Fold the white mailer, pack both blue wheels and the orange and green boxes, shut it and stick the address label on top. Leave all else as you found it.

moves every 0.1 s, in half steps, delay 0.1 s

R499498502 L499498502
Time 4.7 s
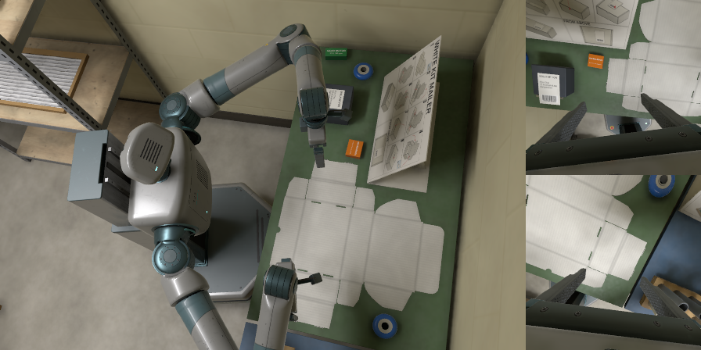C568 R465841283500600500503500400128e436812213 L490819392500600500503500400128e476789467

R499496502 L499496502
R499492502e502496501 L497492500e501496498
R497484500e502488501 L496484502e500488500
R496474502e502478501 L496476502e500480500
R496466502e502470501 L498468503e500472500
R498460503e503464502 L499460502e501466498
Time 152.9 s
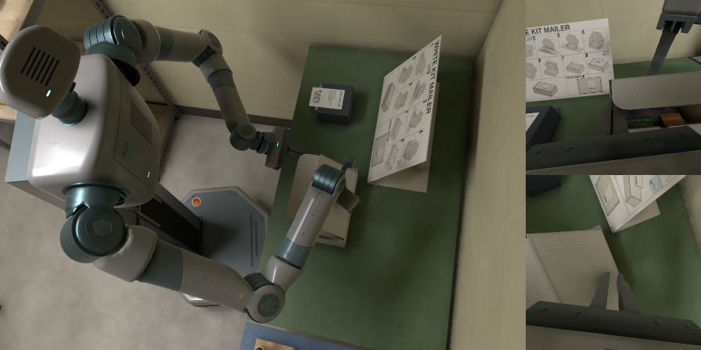C568 R507837350514599507572494431018e450781275 L491838385586547480480497402002e400796476

hold
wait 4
R498498496
hold
hold
hold
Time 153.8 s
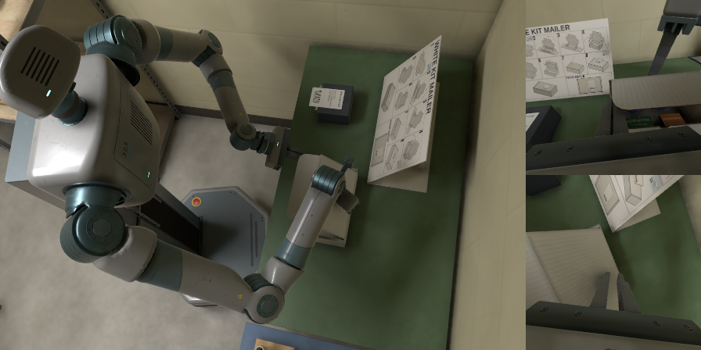C568 R507837349514599507572494430018e450781274 L491838385586547480480497402002e400796476

L498498499498500499518
hold
hold
hold
R497500500 L494496501
L466480510502500501500
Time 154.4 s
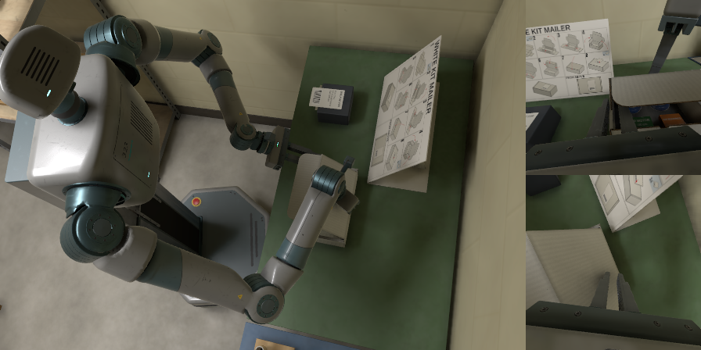C568 R507837349514599507572494430018e450781274 L491838385586547480480496402020e400796476

R494502501 L430458522501502506500
L411440545502506518500e481452575
R493504500 L417432564503512534500e509418600
R493504500 L443420548505512545500e563412580
R494506501 L467412511506512553500
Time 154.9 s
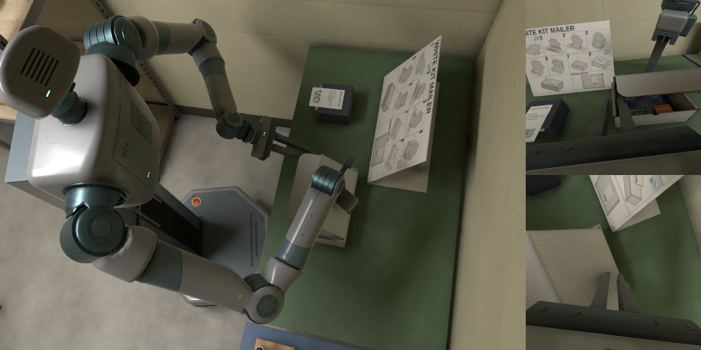C568 R506837349515599507572494430017e449781274 L478828393579557478476495403020e399786490

R494506501 L481418454507510552500
R496506499 L485438411509508546500
L481468378507504535500
L481494366507502525500e601546348
L481530376504502518500e562546365
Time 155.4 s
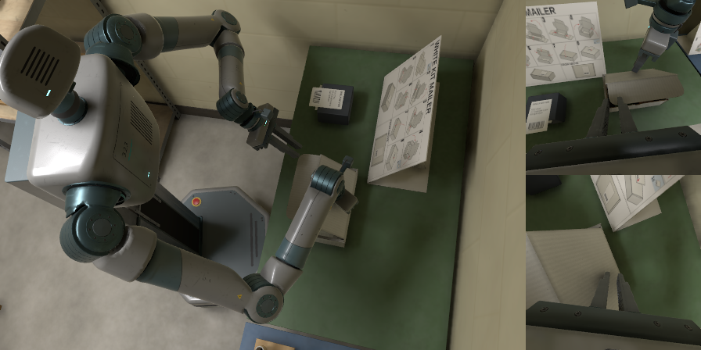C568 R506838350514599507572494431018e449781274 L473815381556580477474491404020e424787472

L482560398503502512500e527540397
R494508501 L489580433e496534440
R492510501 L497584466500500503500
R489512502 L507572487
R492512501 L513556495
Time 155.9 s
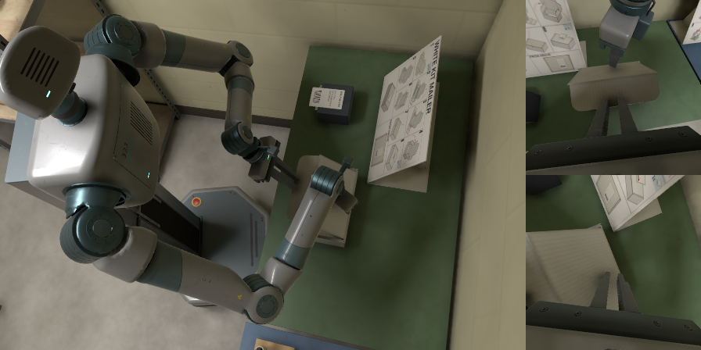C568 R505838350514599507572495430017e449781274 L471827364550584479474492404020e426793459

R494510501 L521540495
L523530495
R496508499 L526522494
R496508499 L526516494
R496510499 L523516495
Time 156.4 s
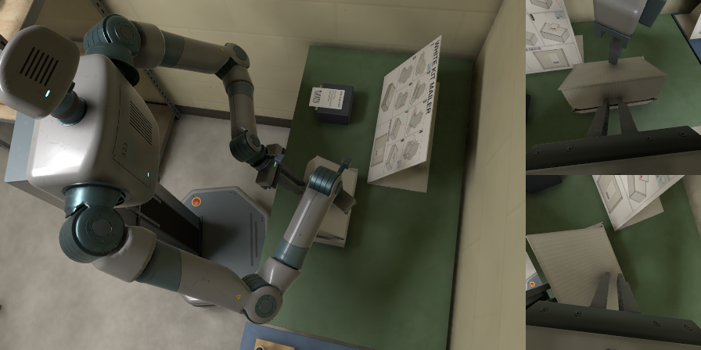C568 R505839350514599507572495430017e448782274 L474837363549585479474491404020e424795459

R494512501 L517516497
R493514500 L506518499
R493516500 L497520500
R493518500 L489520502
R493520500 L483516503
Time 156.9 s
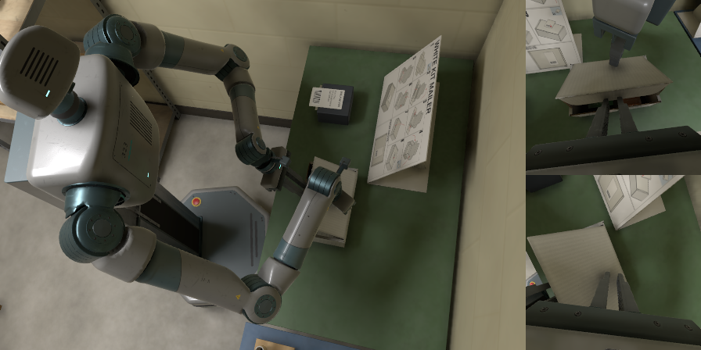C568 R504841350514599507572495430018e448783274 L476842363549585479474491404020e422796458

R494518501 L482510504e491500509
R496516499 L482506504
R498512499 L475494507
R497510500 L463484510
R497510500 L473470517500500503500
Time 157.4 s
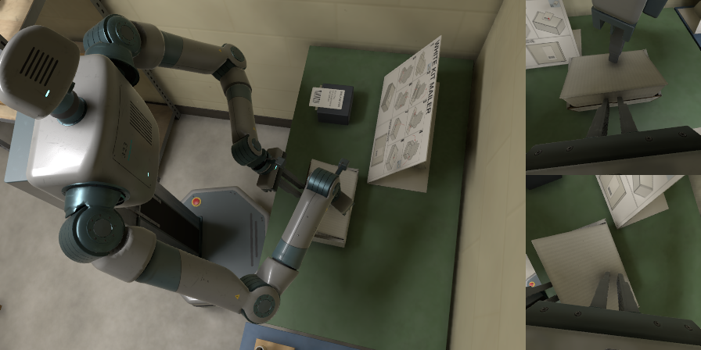C568 R503843350514599507572495430018e447784275 L473844363549584479474491404020e420796460

L497460525501500508500
R498510499 L530460524502500511500
R498512499 L550468519502502511500
R498514499 L561484507e548472498
R498514499 L564498497e543478489
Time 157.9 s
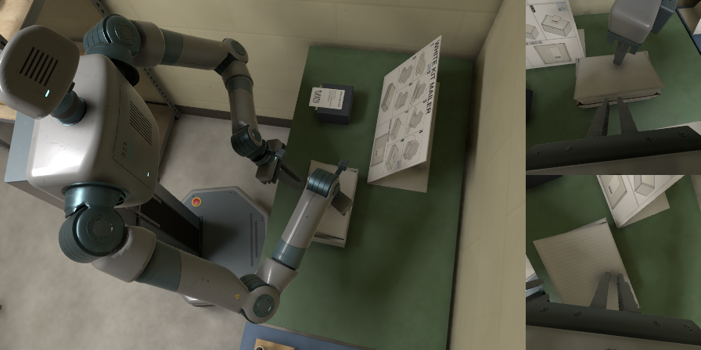C568 R503844350514599507572495430018e446784275 L474837368545587479474491404020e424793462

R498514499 L547522492502500501500
L525544493
R504486501497488500500 L507554497
R509454504493474503500 L498552499
R514440508491456506500 L497540500
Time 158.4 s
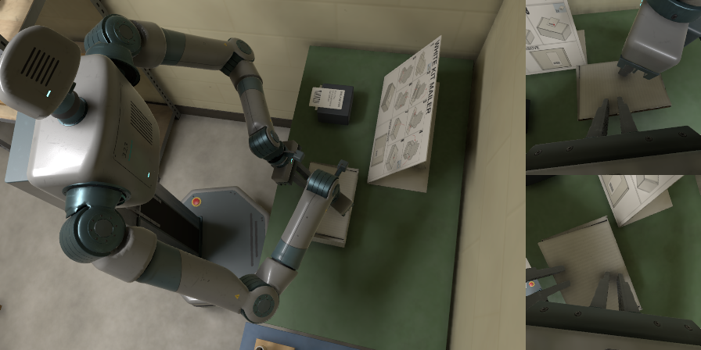C568 R503845350513599507574495433018e448783275 L483843367543588480474491404020e427792460

R517446510487446508500 L497532500
R517462510485438511500 L499520502
R517470510485436511500 L497508500
R513478509489452509500 L490474503
R508486503494474505500 L482436504e517484510
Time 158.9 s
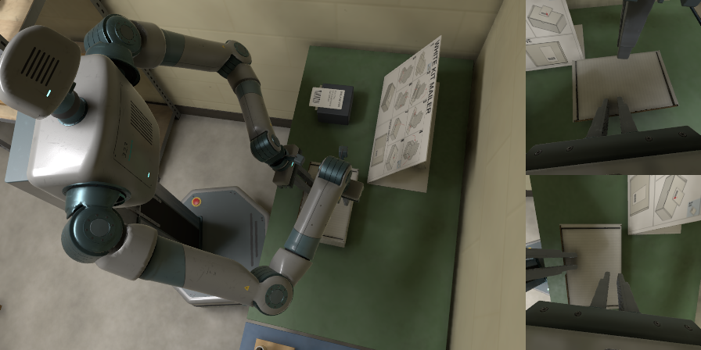C568 R506836352506600502593495465018e457774279 L483848367544588480474491404020e425793460

L482428504e519480511
L487450501e517486507
hold
hold
hold
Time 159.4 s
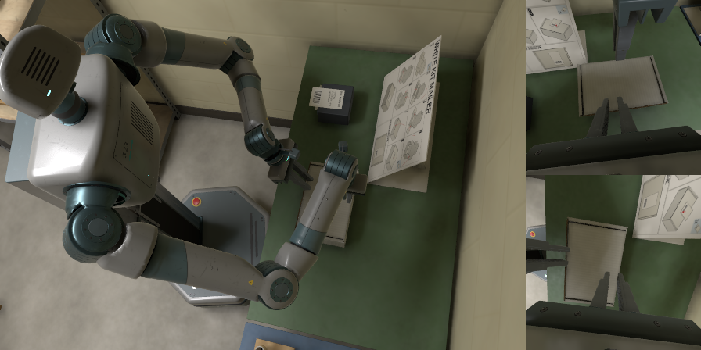C568 R507835353503600499597497476018e460771281 L480839368544588480474491404020e427791462

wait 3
L498498499
hold
hold
L495490531514512488500
L489482563529526477500
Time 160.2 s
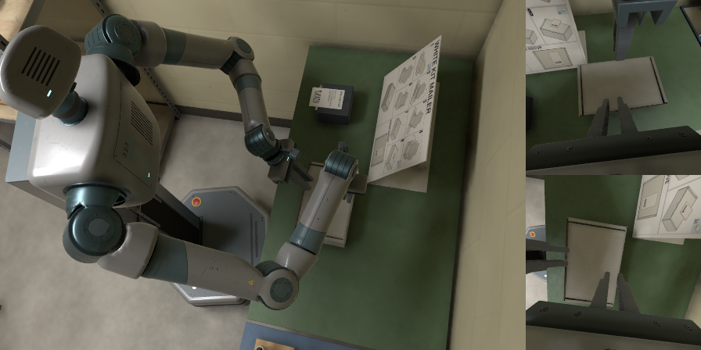C568 R507835353503600500597497476018e460771281 L480838368544587481472493404020e428791462

L485476590542536466500
L482474598544538463500
L482474598544538463500e485458576
L483474596546538464500e483454579
L485476597546538464500e476450581
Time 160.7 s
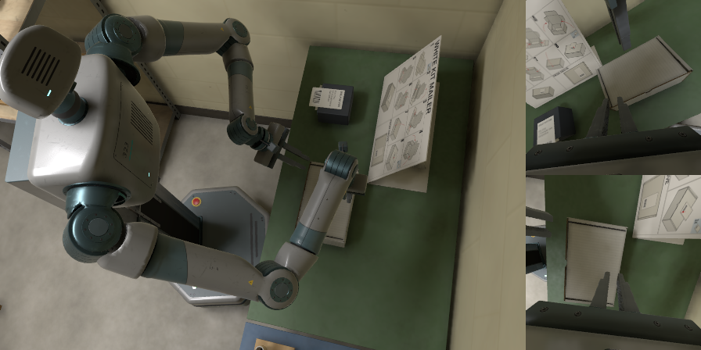C568 R507835353503600499597497476018e459772281 L478833388563577491451531419020e425783478

L485478600546538464500e464448585
L486484606546538464500e452444591
L487488611545540461500e444436595
L488494617545540461500
L490500623544538463500
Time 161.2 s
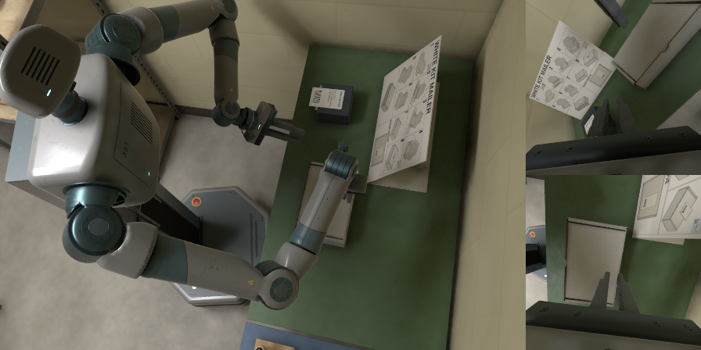C568 R507835353503600499597497476018e459771281 L476830409579561494445565447020e418773493

R498498499 L493510627542536466500
L494518629540534467500e429426575
L495524627539534469500e436430562
L498526626537532470500e445438549
L498528626535532471500e450448538
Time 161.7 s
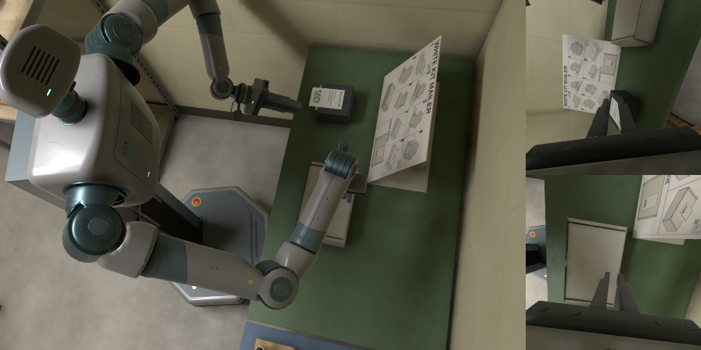C568 R507835353503600499597497476018e460771281 L476834439590540486458590487020e400755514

L496528620534530473500e460460528
L494520584524522480500
hold
L499500509
hold
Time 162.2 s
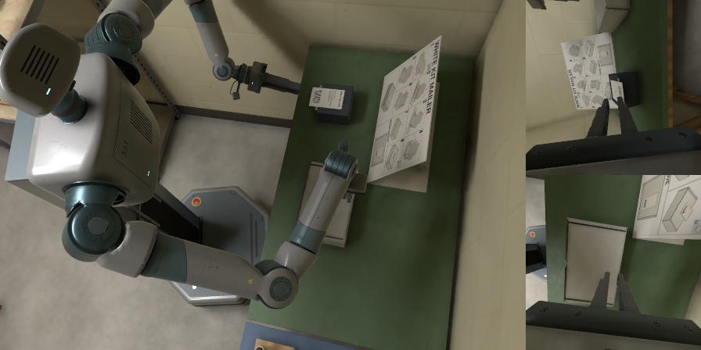C568 R507835353503600499597497476018e459771281 L475838455593531478470595506020e394750517

hold
hold
hold
L508522499500500493506
L522544496498500486500
L539556491497500483500
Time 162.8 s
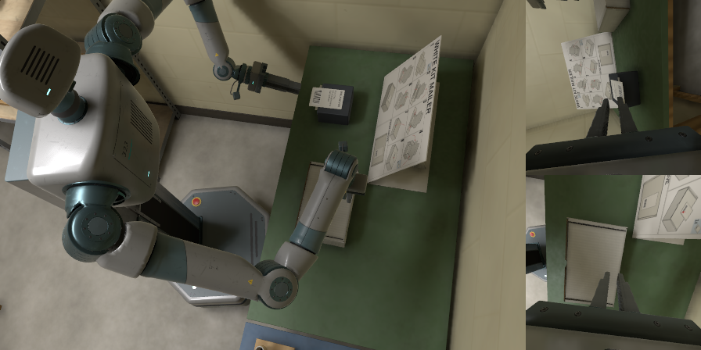C568 R507835353503600499597497476018e459771281 L476839455593530478471595506024e394750517

L550548489496500485500
L543530489
L531514490
L522502493501498498500
L518498496
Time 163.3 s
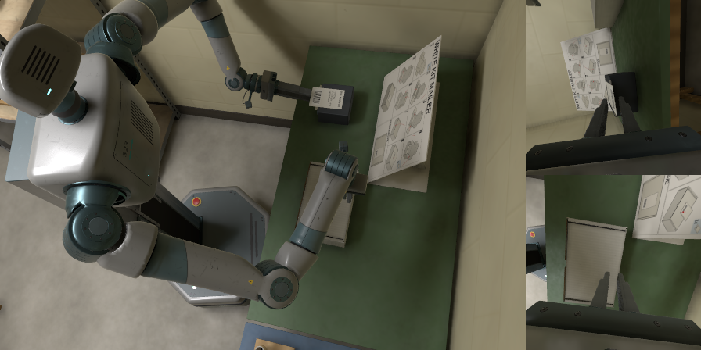C568 R507835353503600499597497476018e459771281 L485848454595521477479598504026e400762510

L512496497
hold
hold
hold
hold
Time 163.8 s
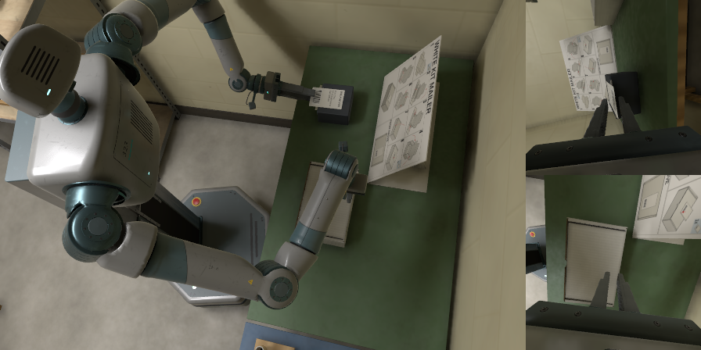C568 R507835353503600499597497476018e459771281 L487848453595521478480598504026e401763509

L497498498500500500474
hold
hold
hold
hold
hold
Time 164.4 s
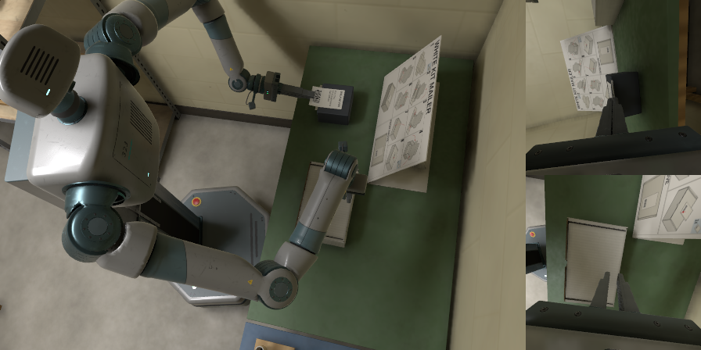C568 R507835353503600499597497476018e459771281 L487848453595520478480598504000e401763509

L494500498
L487498501
L462486505e490482515
L426466514e468462531
L404440517e453446542
L401422511e445436546
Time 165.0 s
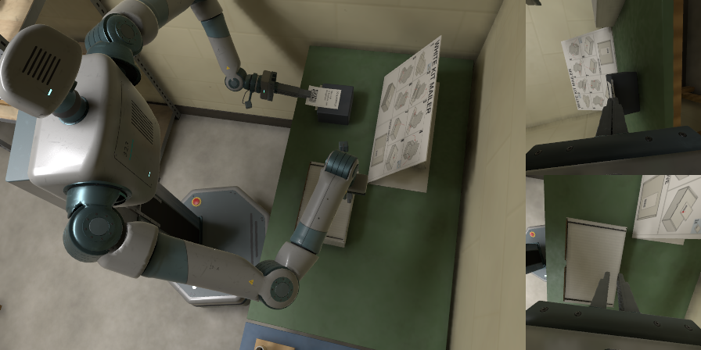C568 R508835353503600499597497476018e459771281 L483846454595521478480598504000e399760511

L431422483e462452532
L479442440501502498500e495488507
L522466400e527526483
L549484380500504497500e550550464
L556490377e557558455
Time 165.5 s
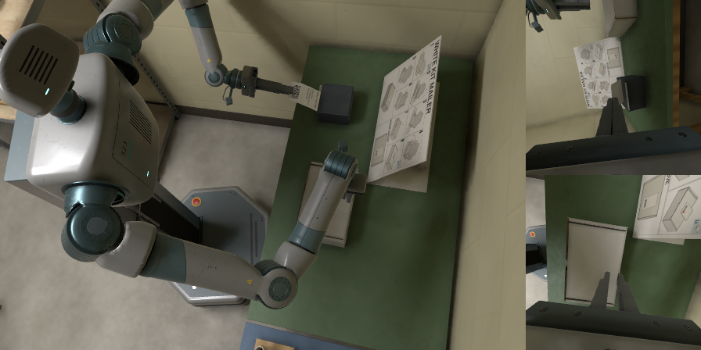C568 R507835353503600499597497476018e459771281 L472833446595521478479598505000e396756514

L556494377e562560448
L553494378500502500500e563560442
L553496378e566558439
L551494377500502500500e566558432
L545496372500502500500e563558425
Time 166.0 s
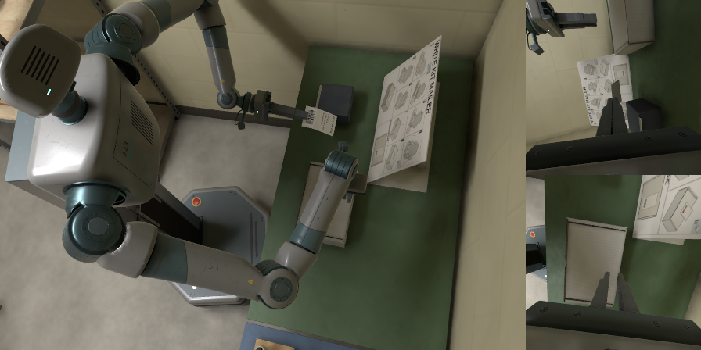C568 R507835353503600499597497476018e459771281 L484832420595520476480598505000e409769501

L531498370e557560420
L515498368500502500500e552560414
L502498366e545562409
L493498365e539562405
L491498365e533562398
